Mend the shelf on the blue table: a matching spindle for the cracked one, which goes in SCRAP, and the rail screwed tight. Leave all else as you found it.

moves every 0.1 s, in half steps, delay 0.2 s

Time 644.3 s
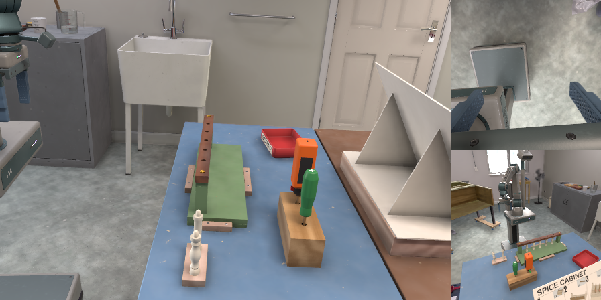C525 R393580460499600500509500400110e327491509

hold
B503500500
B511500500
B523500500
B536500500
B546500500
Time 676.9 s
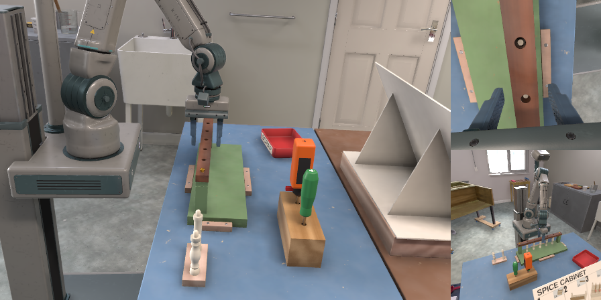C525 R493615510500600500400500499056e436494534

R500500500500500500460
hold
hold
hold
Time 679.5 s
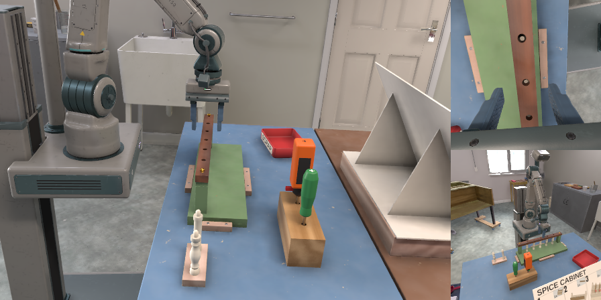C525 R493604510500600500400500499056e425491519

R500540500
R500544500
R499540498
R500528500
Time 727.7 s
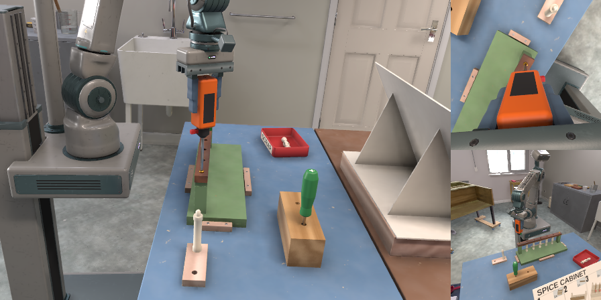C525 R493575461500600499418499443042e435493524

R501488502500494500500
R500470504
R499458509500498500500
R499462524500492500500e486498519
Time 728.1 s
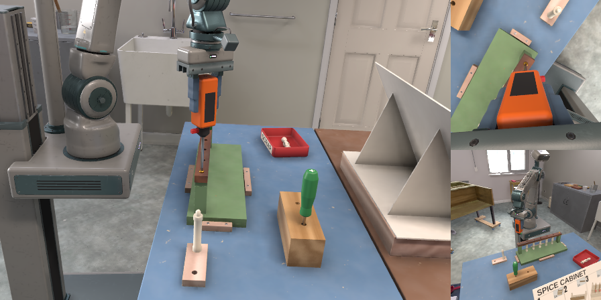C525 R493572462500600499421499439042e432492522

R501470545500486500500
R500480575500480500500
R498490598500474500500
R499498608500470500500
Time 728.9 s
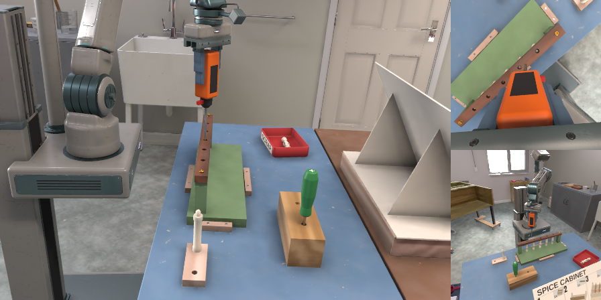C525 R493566493501600498443499418042e426497551

R500500612500470500500e456522552
R499500610500470500500
R497500611501468502500
R498498613503468501500
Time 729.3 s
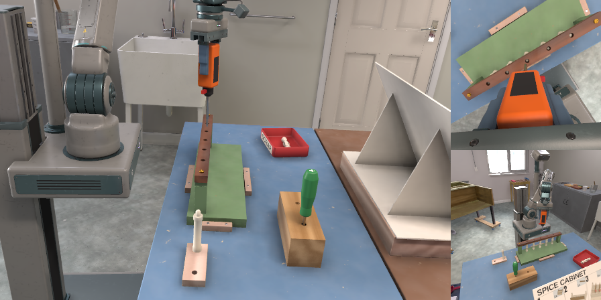C525 R493566516501600498462499407042e417502563

R500498612503470501500
R500498608500470500500
R499500604500470500500
R498500591500474500500
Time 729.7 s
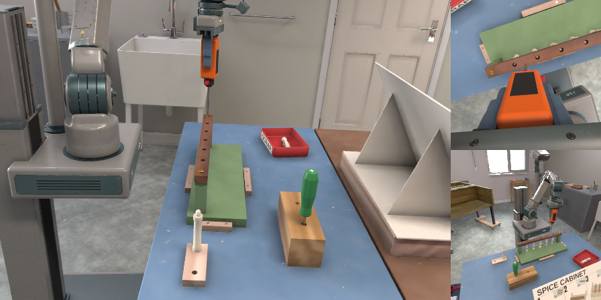C525 R493566539501600499483499401042e410505568

R500498574502480499500
R501498551502486499500
R500498532500492500500
R502498514500496500500
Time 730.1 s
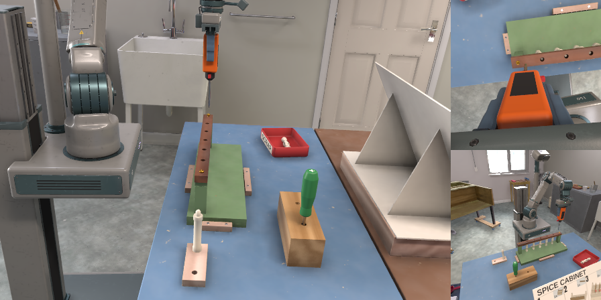C525 R493566555501600499499499400042e406507570

hold
hold
R499498498
R497500499
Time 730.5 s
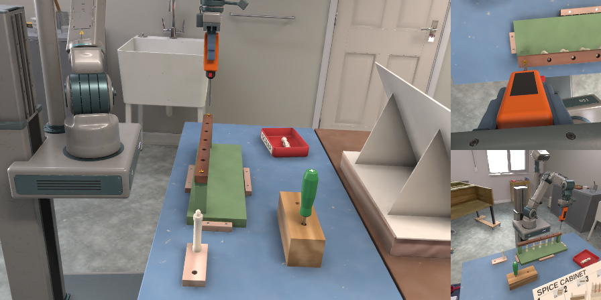C525 R493566557501600499501499400042e405507571

R497510499
R498520501
R498526501
R496524501
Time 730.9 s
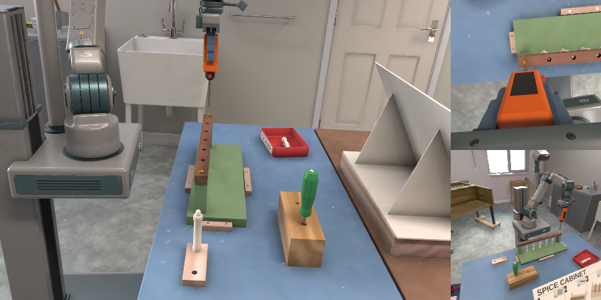C525 R493568557501600499501499400042e405507571

R498520501
R500514500
R500512500
R500510500
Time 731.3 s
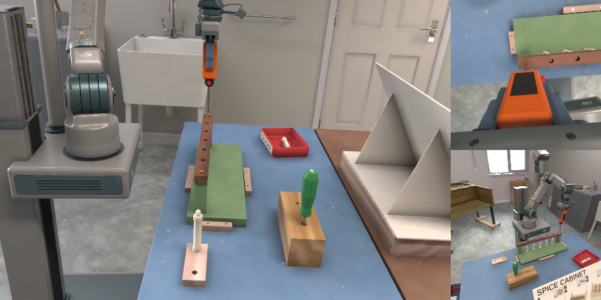C525 R493573557501600499501499400042e405508572

hold
R500508500
hold
hold
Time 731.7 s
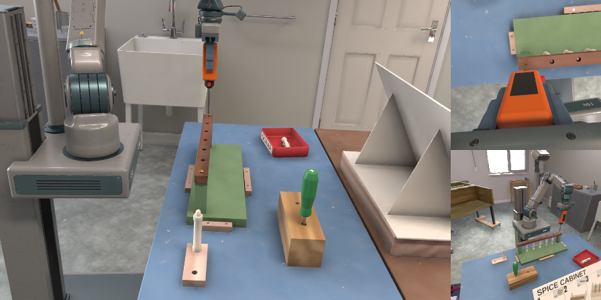C525 R493573557501600499501499400042e405508572

hold
hold
hold
R499508498
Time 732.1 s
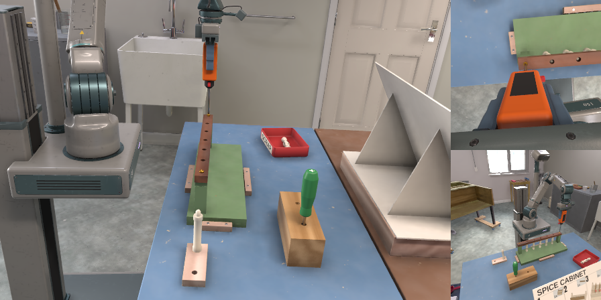C525 R493573557501600499501499400042e405508572

R499512498
R500514500
R500516500
hold
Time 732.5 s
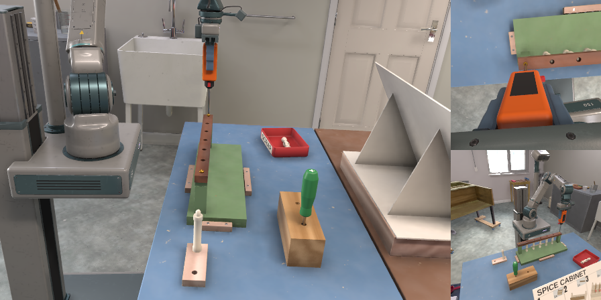C525 R493574557501600500501500400042e405508572

hold
hold
R500516500
hold
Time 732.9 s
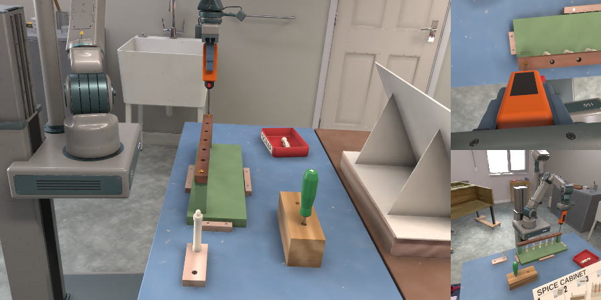C525 R493574557501600499501499400042e405508572

R500516500
hold
hold
R499516498
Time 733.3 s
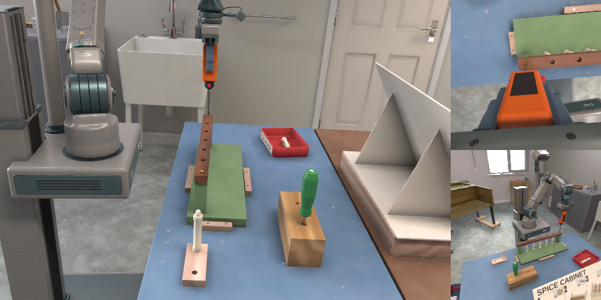C525 R493574557501600499501499400042e405508572

R499516498
hold
R500516500
hold
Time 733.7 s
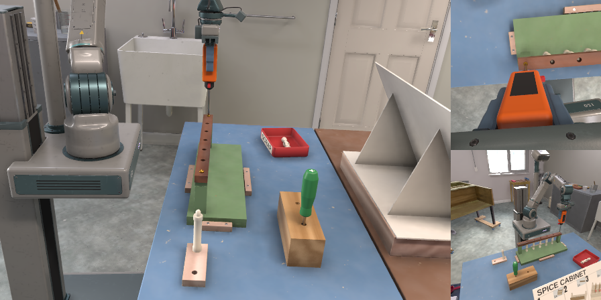C525 R493575557502600500501500400042e405508572

hold
R499516498
hold
hold
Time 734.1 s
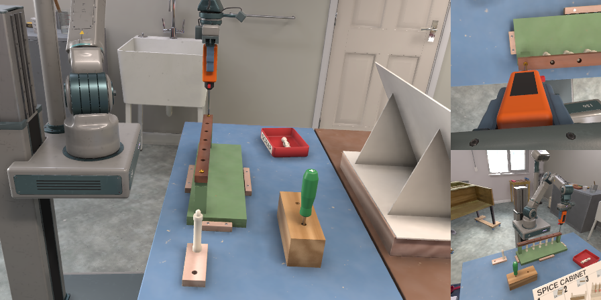C525 R493575557501600499502499400042e405508572

hold
R500518500
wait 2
R500518500501494502500
R500516500501486502500
R500504500498486501500
R498492501
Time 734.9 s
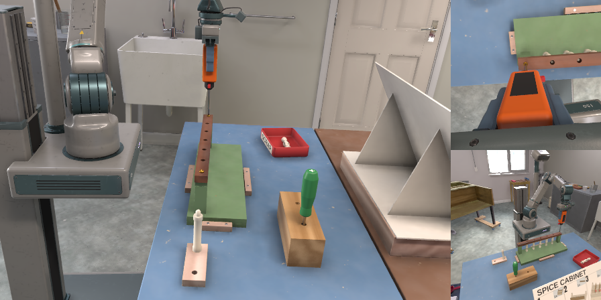C525 R493575557501600500505499400042e406507571

R500478506500500500500
R502468516501504502500
R509480544501508502500
R514506566501512504500
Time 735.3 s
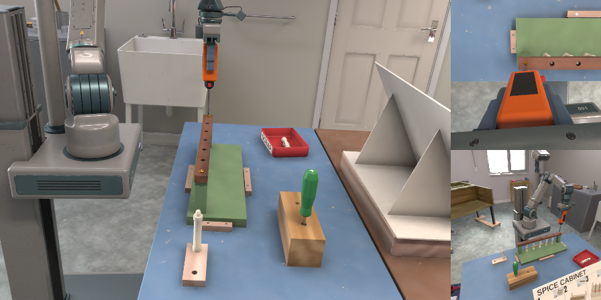C525 R493572558501600499508499400042e405507570

R509546561500512506500
R504578537500508511500e529524536
R499598518500502511500e533524534
R497600510500500511500e535522529
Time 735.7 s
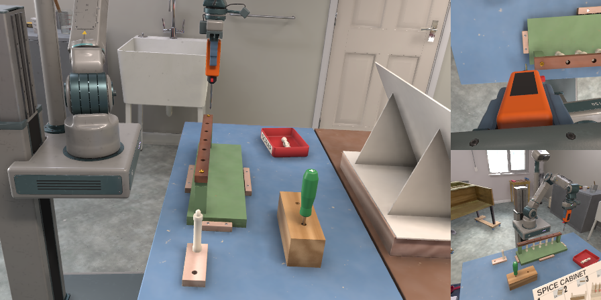C525 R495576569497600499501499400042e410511576

R496590506500500511500e534520525
R498574501499500509500e533520523
R498550494500500506500
R498530486
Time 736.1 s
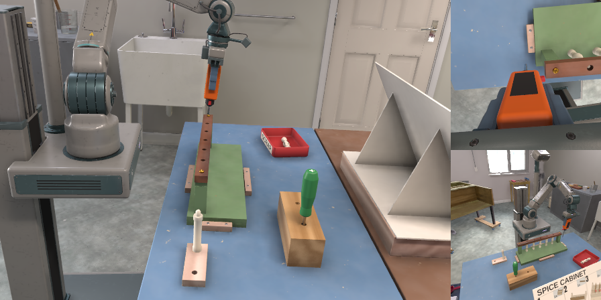C525 R494596571489599499501499400042e417515582

R499512481501500502500
R501502482
R501498482
R501496482
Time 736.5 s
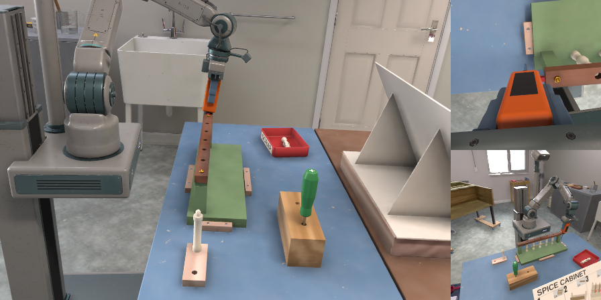C525 R494602569487599500501500400042e420515582

R499496487
hold
hold
R500498500
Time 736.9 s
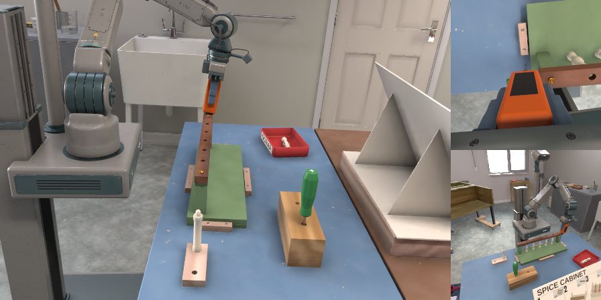C525 R494602566487599499501499400042e420515581

R501496502
R500488511500502500500
R499472520500504500500
R500442515499512498500e480498497
R500412506499522498500
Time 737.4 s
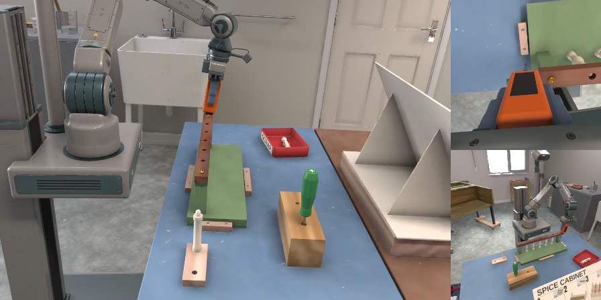C525 R494601567487599499500499400042e419515581

R501394502499528498500
R501388497497530499500e483488485
R508394484497532499500e496492491
R516410465497534499500
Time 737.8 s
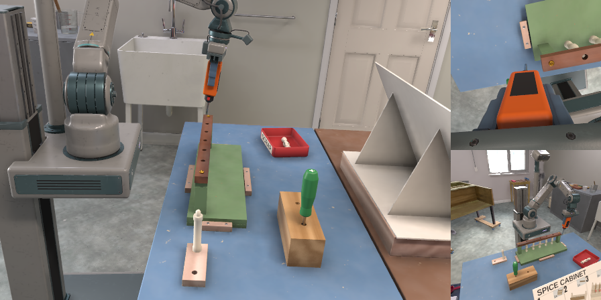C525 R494583569488599501484499401042e414513579

R534446435499534498500
R545480408499534498500
R551500395499532496500
R552504393497530497500e570498487
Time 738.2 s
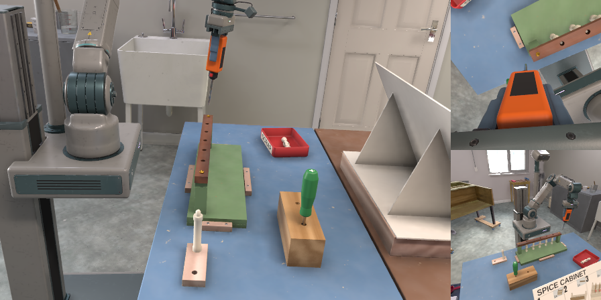C525 R499568560490599502461497408042e420511576

R551504395497530497500e576502485
R552504395497530497500e580502479
R551504395497530499500e580502470
R550502394499532498500e583506466
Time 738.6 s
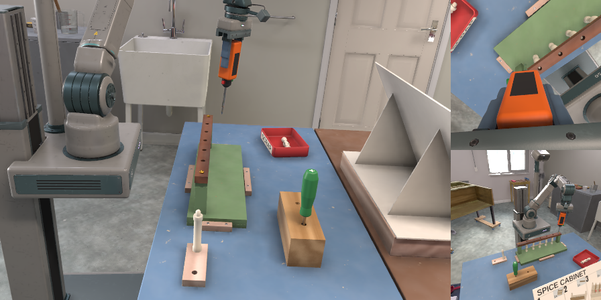C525 R509569538492600502442497419042e436510572

R551502395499532496500
R551502395497530497500
R551504395497530497500
R551504395499530496500e586522450
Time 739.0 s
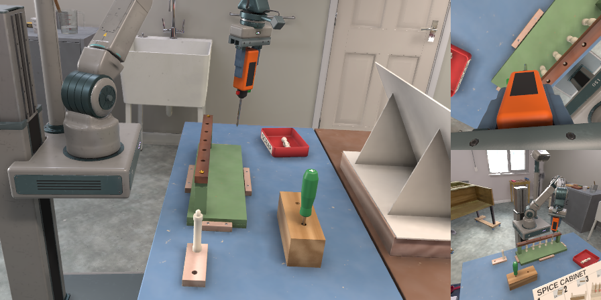C525 R519569516493600503425497434042e453512564

R551502395499530496500
R551502395497530497500
R551502395497530497500
R551504395499530496500e577534428
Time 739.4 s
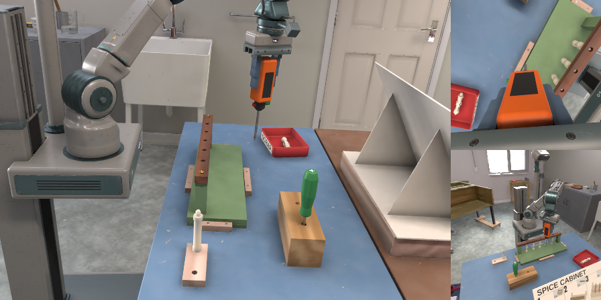C525 R530570495495600502413497451042e470517552

R551504395499532496500e574540423
R551506395497532497500
R548510399497532497500
R544518407497532497500
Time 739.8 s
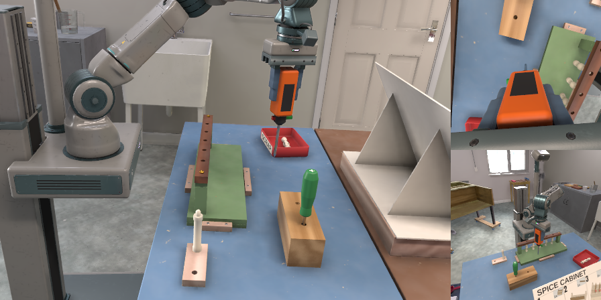C525 R540571473497600502404498472042e485524536

R534536435499528496500
R522550463499524498500e528536478
R508544488499518498500e518528501
R503532497497510499500
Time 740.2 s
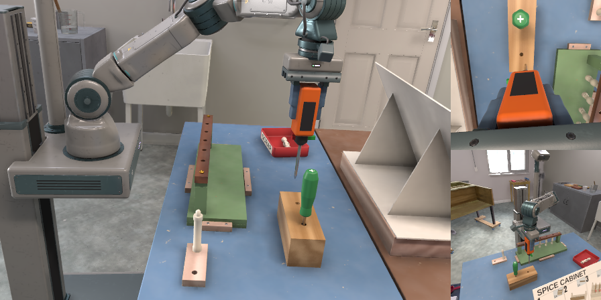C525 R548577456499600501400499493042e493532523

R500514500499504498500
hold
hold
hold
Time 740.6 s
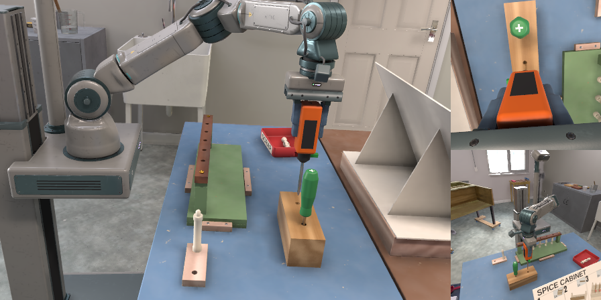C525 R549583455500600500400500500042e495534524

R498512501
R501526502
R501532502
R501530502
